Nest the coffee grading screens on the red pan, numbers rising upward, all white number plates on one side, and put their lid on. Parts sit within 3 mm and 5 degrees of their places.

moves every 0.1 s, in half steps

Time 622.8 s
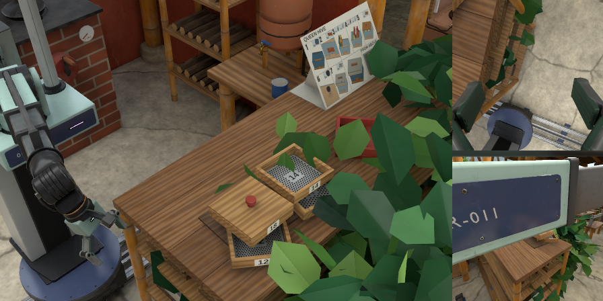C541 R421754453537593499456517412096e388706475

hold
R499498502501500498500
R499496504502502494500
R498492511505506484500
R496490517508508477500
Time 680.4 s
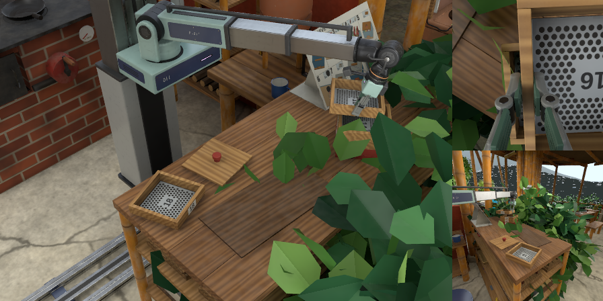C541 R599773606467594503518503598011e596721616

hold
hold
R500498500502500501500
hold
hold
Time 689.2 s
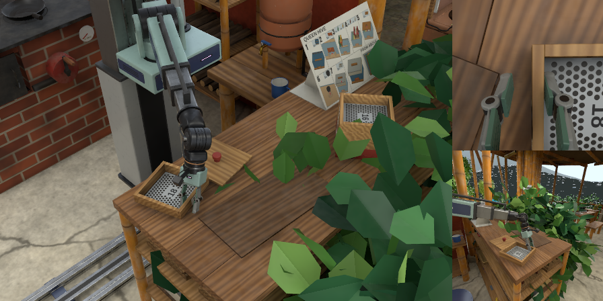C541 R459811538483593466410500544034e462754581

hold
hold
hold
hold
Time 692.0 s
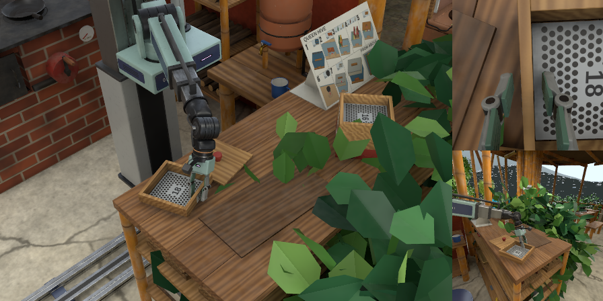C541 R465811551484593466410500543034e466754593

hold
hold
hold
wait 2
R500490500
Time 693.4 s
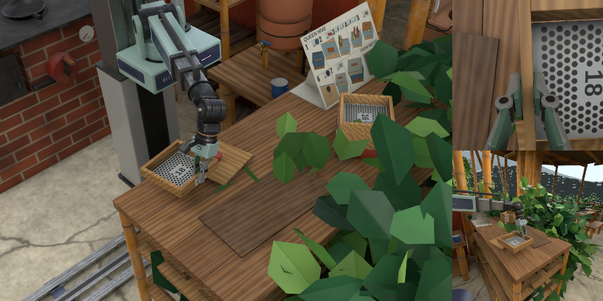C541 R467792552475593472425500566011e472738591

R546436528501548503500
R556448535501548503500
R567458540501548503500
R577466543501548503500
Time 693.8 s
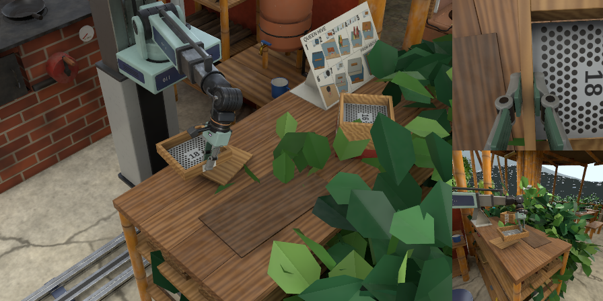C541 R476783557468592480446500584011e483731591

R585472546503548502500
R588478551503548502500
R591480551503548502500
R592480553502548501500
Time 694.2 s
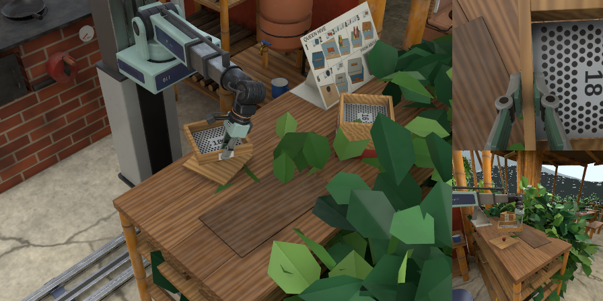C541 R490779565462592490471499596011e498728592

R595480553502548501500
R593482554503548499500
R595482553503548499500
R595482553504548498500
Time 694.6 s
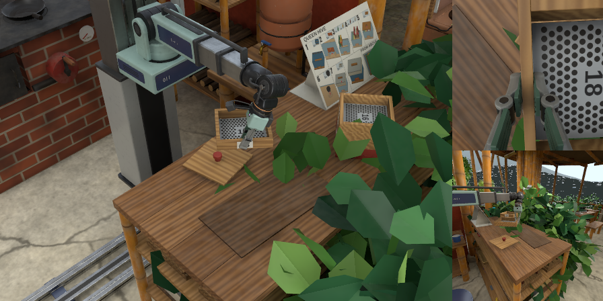C541 R506776573461592500499499600011e512725593

R595482553504548498500
R595482553503548495500
R595482553503548492500
R593480552499548490500
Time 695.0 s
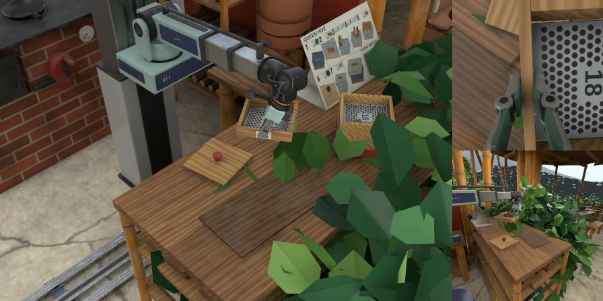C541 R521773582465593511526498597011e525722594

R593480552501548488500
R593480552499548490500
R595482553501548491500
R595482553500548493500
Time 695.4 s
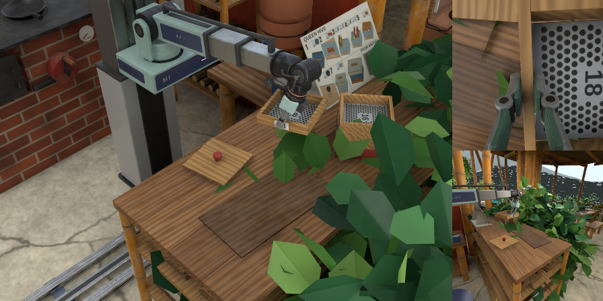C541 R535770589472595517548498588011e534719597

R596482554501548496500
R596480551502548497500
R596480551504548498500
R596480551506548499500
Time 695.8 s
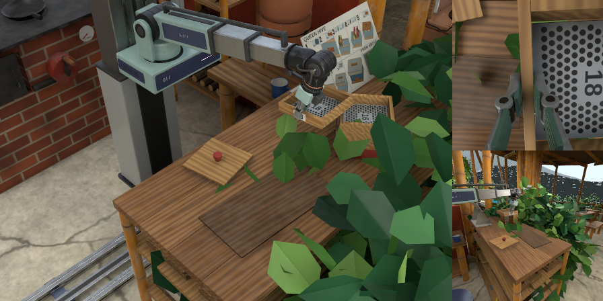C541 R552767598481595524573497569011e544716601

R595480553509548501500
R595480553511548502500
R595480553512548503500
R595480553512548503500
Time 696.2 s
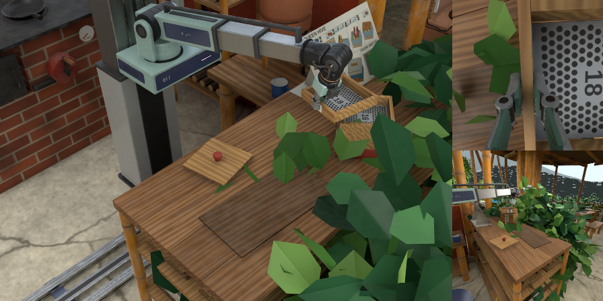C541 R568764607487594533589496546011e556714603

R595480553512548501500
R595482553510548499500
R593482552508548498500
R591486551507548497500
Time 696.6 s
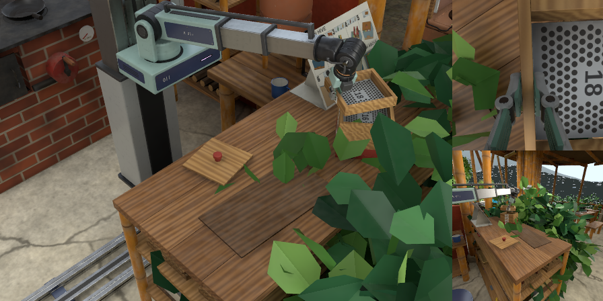C541 R584762615496592540598496520011e565712607

R587490546504548498500
R573506538504546498500
R555520529502542497500
R534530518502534497500
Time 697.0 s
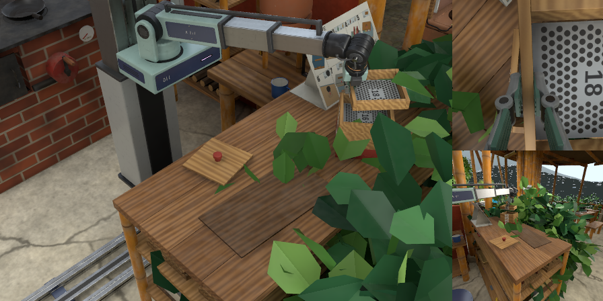C541 R595761621505591541600496496011e571713611

R518528509501524496500
R507518504499514497500
R502508501
R500502500
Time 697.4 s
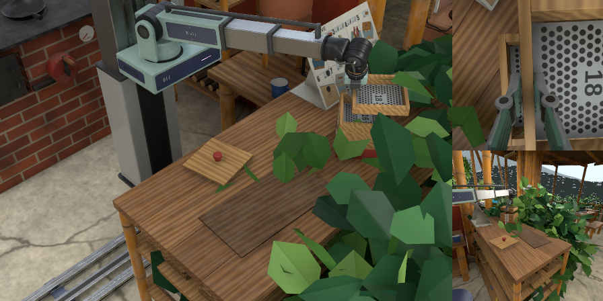C541 R599766623512591540598495483011e571717613

hold
R500500500499500497500
hold
R500498500
R489502498
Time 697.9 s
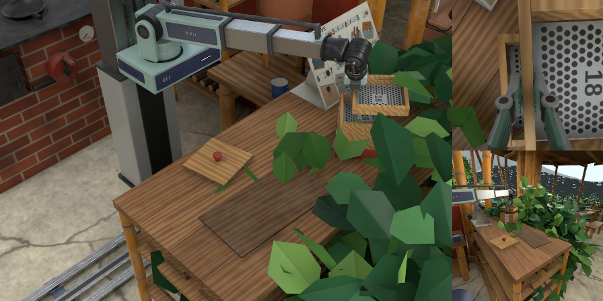C541 R599766623512591540598494482011e570717613

R471508493499500497500
R456516490
R453522488
R462524492498500499500
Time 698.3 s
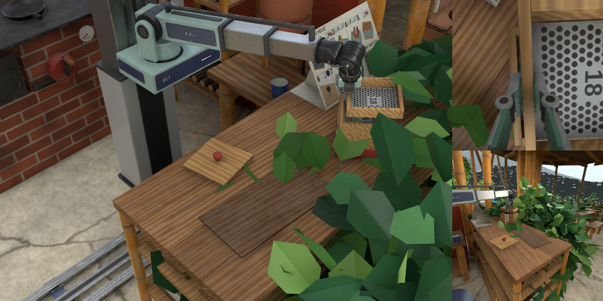C541 R593769622513591540598494482011e565719613

R477526495
R484522495
R485514490
R486506488498500499500
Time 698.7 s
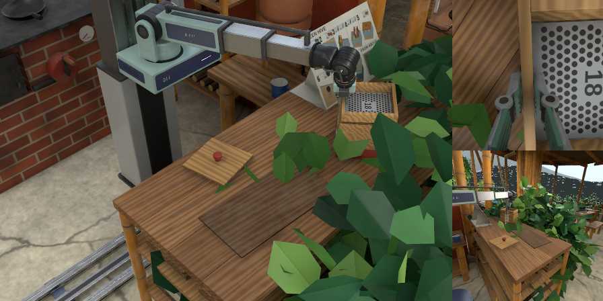C541 R590773621512591540598494482011e562722612

R490504493497500501500
R497504498495500504500
R502504501493500507500
R503504502494502508500
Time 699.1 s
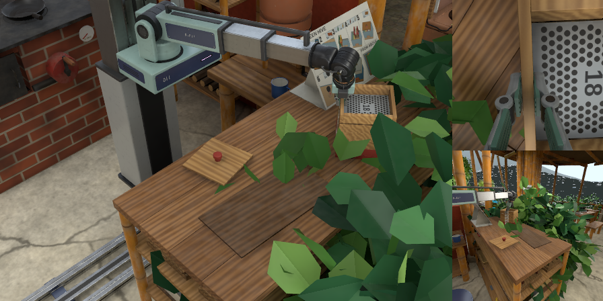C541 R589774620510592538598496483011e562723612

R504504505
R502504504
R501504503498500499500
R499504502
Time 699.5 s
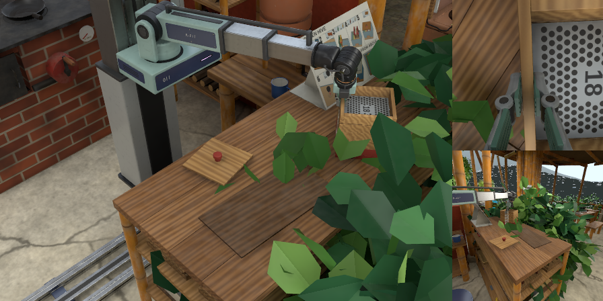C541 R589774621508593536598499482011e564723614

hold
hold
R500502500499500502522
hold
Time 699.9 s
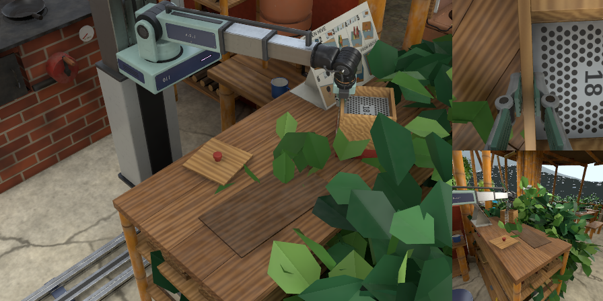C541 R589775621508593537598498482014e564723614

hold
hold
R500494500
R500480500
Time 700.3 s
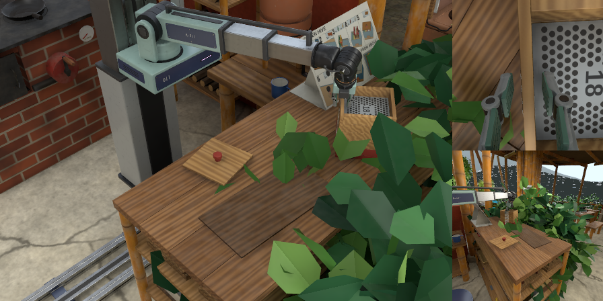C541 R589775621508593536598499482034e564723614

R497460501500494500500
R497440501501488498500
R489432498503478499522
R479438496504468501500
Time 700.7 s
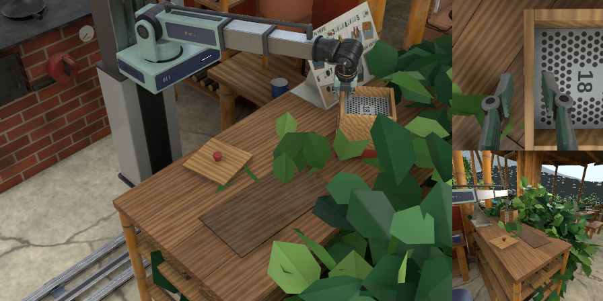C541 R589768621507593536599499486034e564716613

R462456492504460501500
R447478489504456501500
R433498485502454501500
R423512483499454502500
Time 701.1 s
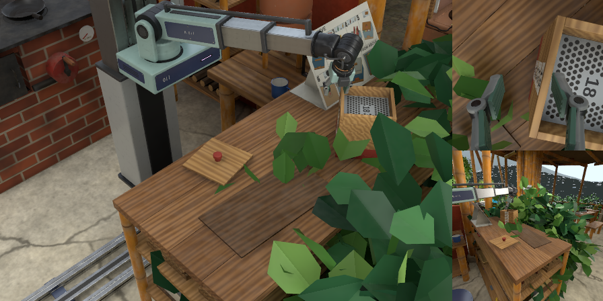C541 R581762619497592539599499511056e562712611

R417520481496454499500
R415524480494454498500
R413524479492452497500
R414524477492452497500
